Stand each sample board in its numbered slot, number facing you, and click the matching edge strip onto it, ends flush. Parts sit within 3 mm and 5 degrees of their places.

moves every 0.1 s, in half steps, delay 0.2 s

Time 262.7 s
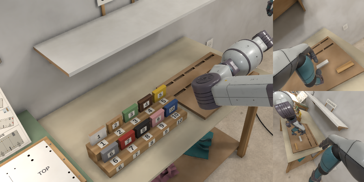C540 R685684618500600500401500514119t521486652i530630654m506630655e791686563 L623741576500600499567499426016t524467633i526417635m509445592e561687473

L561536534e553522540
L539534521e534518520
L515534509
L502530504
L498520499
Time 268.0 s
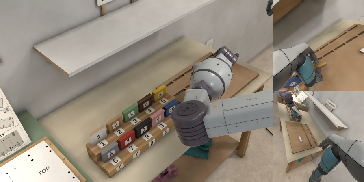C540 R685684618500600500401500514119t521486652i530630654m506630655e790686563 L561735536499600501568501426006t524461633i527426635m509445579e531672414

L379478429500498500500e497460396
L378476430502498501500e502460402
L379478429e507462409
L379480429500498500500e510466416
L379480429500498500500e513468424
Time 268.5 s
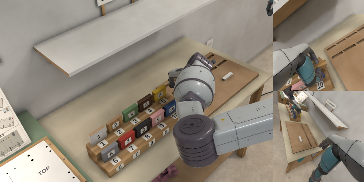C540 R685684618500600500401500514119t521486652i530630654m506630655e790686563 L527728516498600501569502427006t524461633i527426635m509445579e530659382

L378480430502498501500e513468431
L377478432502498501500
L378482430
L377482432
L377486432e509482468
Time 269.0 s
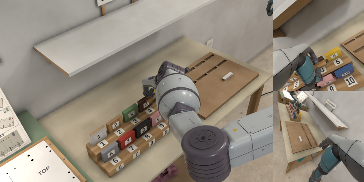C540 R685684618500600500401500514119t521486652i530630654m506630655e790686563 L496723499498600501570502428006t524461633i527426635m509445579e533652366

L377488432e507482476
L381490434e505486484
L397498442e502494492
L415504455e501500498
L441512470501498503500e499502502
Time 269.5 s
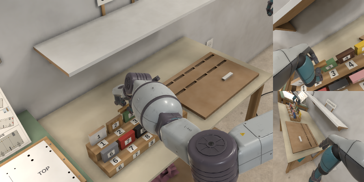C540 R685684618500600500401500514119t521486652i530630654m506630655e790686563 L469721483499600501570502428006t524461633i527426635m509445579e535649360

L465518481
L485524494
L495526497
L500520500
hold
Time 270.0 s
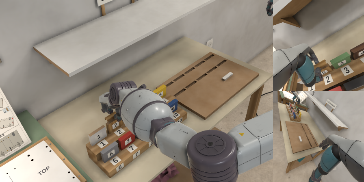C540 R685684618500600500401500514119t521486652i530630654m506630655e790686563 L458725477498600502570503429006t524461633i527426635m509445579e535650361

hold
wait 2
L499506502498500499500
L497512501498500496500
L497514501
L498512499
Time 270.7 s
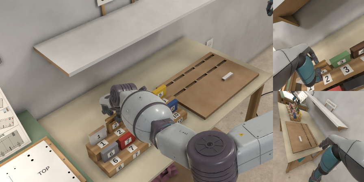C540 R685684618500600500401500514119t521486652i530630654m506630655e790686563 L458727477498600501570502429006t524461633i527426635m509445579e534651362

L500510500
L500508500
L500508500
L502508501
L500506500
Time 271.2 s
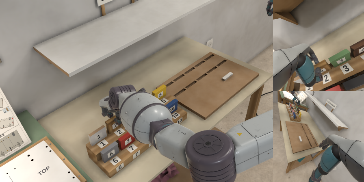C540 R685684618500600500401500514119t521486652i530630654m506630655e790686563 L457730477499600501570501429006t524461633i527426635m509445579e534652363

hold
hold
hold
L500502500t503489496i502511494m500500501
Lt503481492i503518489
L500506500t504476488i505522486
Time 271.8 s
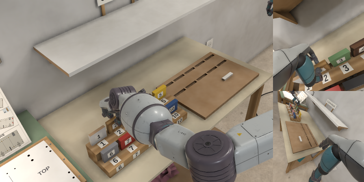C540 R685684618500600500401500514119t521486652i530630654m506630655e790686563 L457731477499600501570501429005t525461633i527426635m509445580e534652363

L502508501m500500499
L502516501i500523485
L501522498i505523486
L499530497t505477490m500499499
L499536497
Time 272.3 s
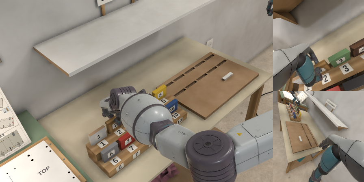C540 R685684618500600500401500514119t521486652i530630654m506630655e791686563 L457731478499600501570502429004t524460632i527426635m509445579e534653363

L499538497t504477489i505522488
L500536496497498498500
L500526496
L499508497
L498498499
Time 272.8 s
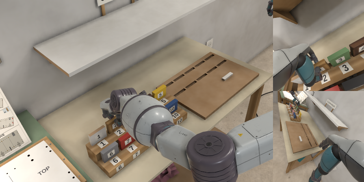C540 R686684618500600500401500514119t521486652i530630654m506630655e791686563 L458732478498600502570503429003t524459630i527426633m509444579e534653363

L498490499
L500488500
L500486500
hold
hold
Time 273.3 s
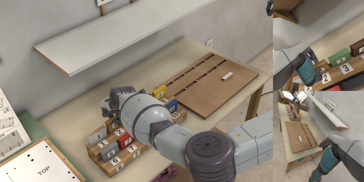C540 R685684618500600500401500514119t521486652i530630654m506630655e790686563 L457730477499600501571501429004t524459632i527426635m509444579e534652363

hold
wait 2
L501504498
L501506498e499494502
L500512500
L500514500t503483492i504518491
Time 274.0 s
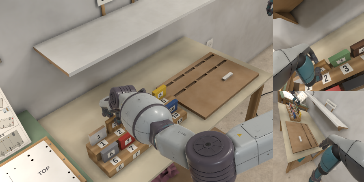C540 R685684618500600500401500514119t521486652i530630654m506630655e790686563 L458731477499600501571501429004t524459632i527426635m509444579e534652363

Lt501494498i501507498
Lt500501500i499500500
L502506501
Li499499500
Lt500500499
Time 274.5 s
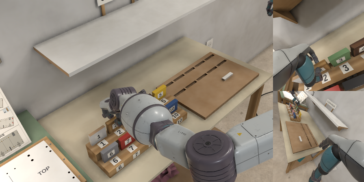C540 R685684618500600500401500514119t521486652i530630654m506630655e791686563 L458732477499600501571501429007t524461633i527425635m509444579e534652363

Lt500502500i499497500
Lt500507502i499492499m500501504
Lt500508501i498491499m500502509
Lt500505500i499495500m500502509
Lt501500500m500500508
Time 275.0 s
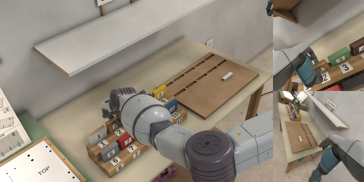C540 R685684618500600500401500514119t521486652i530630654m506630655e790686563 L457732477499600501571501429016t524467633i526417634m509445583e534652363

Lm500500506
hold
L500498500t500499500
L500494500
L500480500
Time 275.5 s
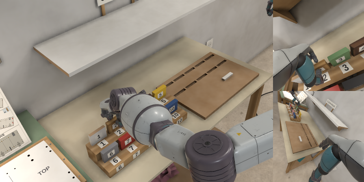C540 R685684618500600500401500514119t521486652i530630654m506630655e791686563 L458732477499600501571501429016t525467633i525416635m509446592e534652363

L502468501
L509464505
L521470512
L540478526
L563482542
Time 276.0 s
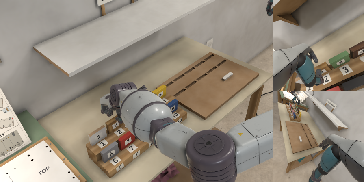C540 R685684618500600500401500514119t521486652i530630654m506630655e790686563 L459726478499600501571501429016t524467633i525416635m509446592e534650362

L588486559e496494507
L607488570e493498517
L619492577e491504527
L620496580e488512540
L620500580498502499500e486512547
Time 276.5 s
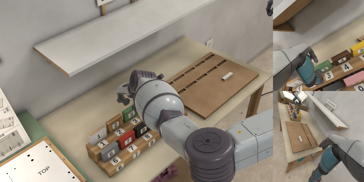C540 R685684618500600500401500514119t521486652i530630654m506630655e790686563 L482722493499600501571502429016t524467633i525416635m509446592e533650365

L620506580e484518558
L619504582e485518565
L620506580501502498500e486520571
L620510580501504498500e487522576
L620512580e490526587
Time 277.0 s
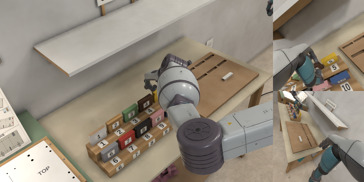C540 R685684618500600500401500514119t521486652i530630654m506630655e790686563 L512723514499600501570501429016t524467633i525416635m509446592e530654379

L619514582498502499500e491530597
L619516582498502499500e496530602
L616518583498504499500e501532608
L616516583e508532612
L617522581e513534615
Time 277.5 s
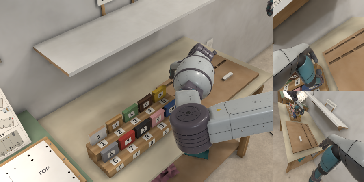C540 R685684618500600500401500514119t521486652i530630654m506630655e790686563 L543726534500600500568500427016t524467633i525416635m509446592e528662403

L619524582500502500500e520536619
L616526583e529536620
L616528583500502500500e536536619
L614530582e544536619
L614534582e552538617
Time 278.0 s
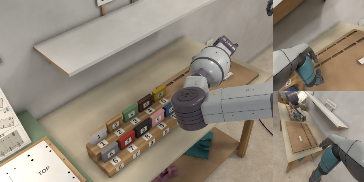C540 R685684618500600500401500514119t521486652i530630654m506630655e791685563 L572732555500600500567500426016t524467633i525416635m509446592e535671434

L613538581e558538614
L609540579e564536608
L598544570e563536593
L581544560e560532575
L557542541
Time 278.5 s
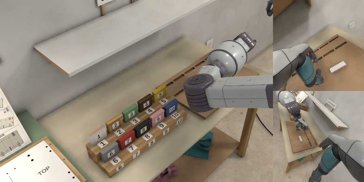C540 R685684618500600500401500514119t521486652i530630654m506630655e790686563 L598741573500600499567499426016t524467633i525416635m509446592e546678457

L536538526
L514536511
L505532503
L497520501
hold
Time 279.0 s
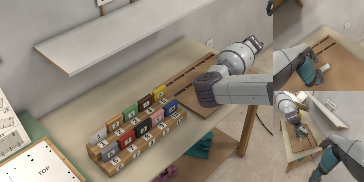C540 R685684618500600500401500514119t521486652i530630654m506630655e790686563 L609752581500600500567500426016t524467633i525416635m509446592e558686469

hold
hold
hold
L501510498
L501520498
L501530498e504508498
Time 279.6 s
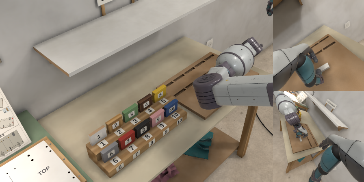C540 R685684618500600500401500514119t521486652i530630654m506630655e790686563 L609753582500600500567500426016t524467633i525416635m509446592e558687469

L500530500t500499500i500501500e503506499
L498528499t500496500i501504500
L498522499
L499510502t500497500i501504501
L500506500t500498500i500504501
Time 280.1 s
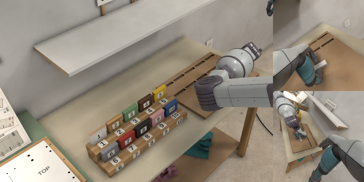C540 R685684618500600500401500514119t521486652i530630654m506630655e790686563 L609760581500600500567500426012t525464633i526419635m509446592e559690468

Li500504501
Lt499498500i500505500
Lt499498500i500505501
Lt500501499i500500501
Lt500499499i500501500m500500499
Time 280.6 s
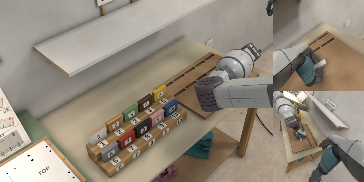C540 R685684618500600500401500514119t521486652i530630654m506630655e790686563 L609760581500600500567500426007t524462634i527424635m509446592e559690468

L503504499t501496498i501503498m500500496
L503500499t501495498
L503494499m500500496
L500484500t501495499i501505499m500500496
L498476499i500505499m500500496
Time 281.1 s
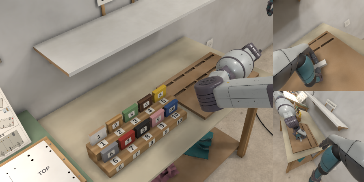C540 R685684618500600500401500514119t521486652i530630654m506630655e790686563 L609760581500600500567500426006t524461632i527425634m509446588e559690468

L498472499m500500496
L500476500t501495498i501505498m500500496
L500484500
Lm500500497
hold
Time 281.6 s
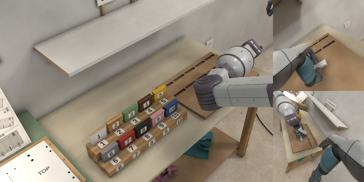C540 R685684618500600500401500514119t521486652i530630654m506630655e790686563 L609755581500600500567500426005t525461633i527425635m509446582e558688468

Lm500499498
L498498499
L490490494e490486494
L477480484e478480482
L454470468e462476461
L435470450e450478440
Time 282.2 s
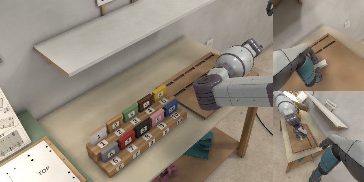C540 R685684618500600500401500514119t521486652i530630654m506630655e790686563 L608753580500600500567500426006t525461633i527425635m509445579e556685467

L414460437e438468419
L401458428e433464405
L391458421e435460394
L389464420e442460389
L388462422e450458389
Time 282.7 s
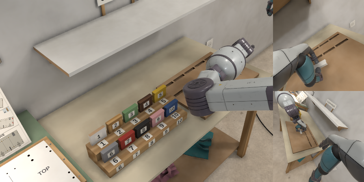C540 R685684618500600500401500514119t521486652i530630654m506630655e790686563 L588744566500600501567501426005t525461633i527425635m509445579e541678446

L389464420e458458387
L390466419e465460386
L389464420500498500500e472458386
L390470419e478462387
L386468421500498500500e485460389
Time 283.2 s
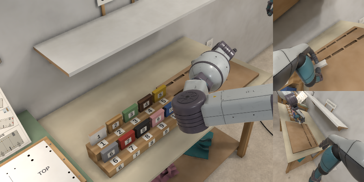C540 R685684618500600500401500514119t521486652i530630654m506630655e790686563 L560734546500600500567500426005t525461633i527425635m509445579e530667417

L387470419500498500500e491460393
L387472419e498462397
L387476419500496500500e502466402
L387476419e507466406
L387478419e511468411
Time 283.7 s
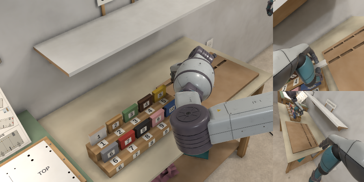C540 R685684618500600500401500514119t521486652i530630654m506630655e790686563 L531727525500600501568501427005t525461633i527425635m509445579e529658390

L385476420501498503500e514470418
L386480421e515474428
L387482419500498500500e515476435
L386484418500498500500e517480440
L386486418502498501500e516480445
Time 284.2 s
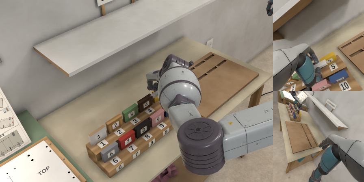C540 R685684618500600500401500514119t521486652i530630654m506630655e791686563 L502722505498600501569502428005t525461633i527425635m509445579e532650370

L386490418
L385492420
L383492419t501495499i500506497m500499499
L385498420500498500500e506490482
L386500421
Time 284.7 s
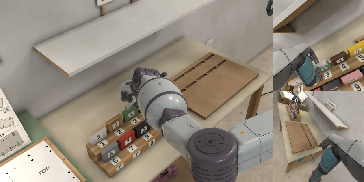C540 R685684618500600500401500514119t521486652i530630654m506630655e790686563 L473718484499600501570502429006t525461633i527425635m509445579e535647359

L391504424
L405512432
L420518446
L445522463
L467526478
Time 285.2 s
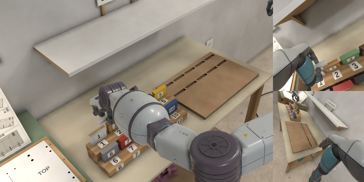C540 R685684618500600500401500514119t521486652i530630654m506630655e790686563 L446720465499600502571502429006t525461633i527426635m509444578e535648359

L486528492e499502506
L497526498
L500518500
hold
hold
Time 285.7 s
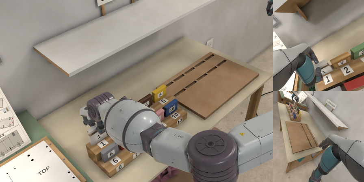C540 R685684618500600500401500514119t521486652i530630654m506630655e790686563 L440726461499600501571502429006t525461633i527426635m509444578e535649360

hold
hold
L501504503498502499500
L501510503497504498500
L499514502
L497512501
